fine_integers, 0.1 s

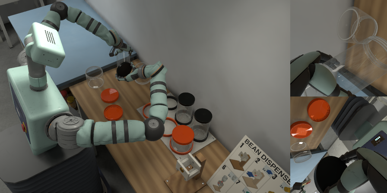R 462 13 279, 3 99 -15, -89 -4 -46, 79, tips 13 -7 104, 18 86 105, 3 84 106. L 594 281 137, -2 48 -88, -93 30 19, 71, tips 13 3 105, 18 -82 105, 3 -80 105. Base. Camera 7 -872 1173, 37 57 -74, 84 -54 0
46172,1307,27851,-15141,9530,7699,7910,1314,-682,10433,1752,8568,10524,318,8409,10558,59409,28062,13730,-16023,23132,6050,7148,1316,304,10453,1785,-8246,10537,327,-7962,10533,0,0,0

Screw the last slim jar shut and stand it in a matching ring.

46933,886,28678,-16424,7020,5659,6413,1314,4118,10133,1691,5706,10728,418,6009,10358,56844,25274,14588,-18057,24533,5097,5641,1417,-4296,9953,1677,-5269,10589,406,-5727,10206,3,-9,-1
